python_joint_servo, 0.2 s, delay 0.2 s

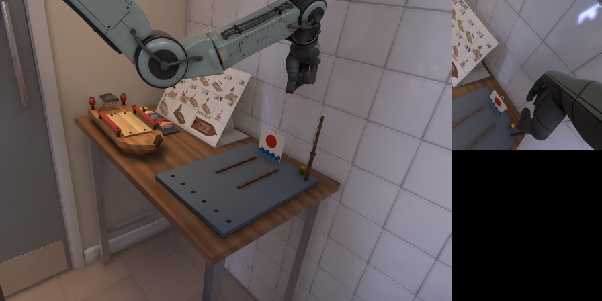R joints 1 37 80 25 -87 -38, 762 82 1126, 2 0 -100, 74 67 2, 9, tips 22 36 128, 24 76 130, 8 52 90, -13 49 79. Torso joints 820. Base. Camera 230 -644 1372, 37 80 -46, 92 -37 10
arm.servo_j([0.026, 0.650, 1.389, 0.430, -1.517, -0.669])
arm.gripper.move(0.009)
arm.move_thumb(0.022, 0.036, 0.128)
arm.move_index(0.024, 0.076, 0.130)
arm.move_middle(0.008, 0.052, 0.090)
arm.move_ring(-0.013, 0.049, 0.079)
torso.move(0.820)
base.move(0.000, 0.000, 0.000)

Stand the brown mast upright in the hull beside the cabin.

arm.servo_j([0.104, 0.818, 1.087, 0.412, -1.397, -0.685])
arm.move_thumb(0.022, 0.037, 0.128)
arm.move_middle(0.009, 0.052, 0.089)
